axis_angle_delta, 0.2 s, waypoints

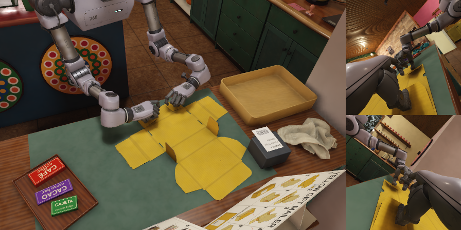R 433 -7 31, 11 59 -80, 15 78 60, 22, tips 16 21 108, 23 73 110, 5 44 74, -11 40 66, -27 38 60. L 436 87 30, 10 -60 -80, -13 79 -60, 22, tips 15 -21 108, 23 -73 110, 5 -44 74, -11 -40 66, -27 -38 60. Base. Camera 1093 -499 888, -51 47 -72, 63 77 5

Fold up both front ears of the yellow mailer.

right position: 0.0 0.2 -0.4; rotation: 0.82 -0.09 -0.56 0.8; gripper: 2.3; thumb: 0.1 -0.1 0.1; index: 0.0 0.0 0.0; middle: 0.0 0.0 0.0; ring: 0.0 0.0 0.0; little: 0.0 0.0 0.0
left position: 0.0 -0.1 -0.4; rotation: -0.79 -0.54 -0.29 0.6; thumb: 0.0 0.0 0.0; index: 0.0 0.1 0.0; middle: 0.0 0.0 0.0; ring: 0.0 0.0 0.0; little: 0.0 0.0 0.0
base: 0.0 0.0 0.0
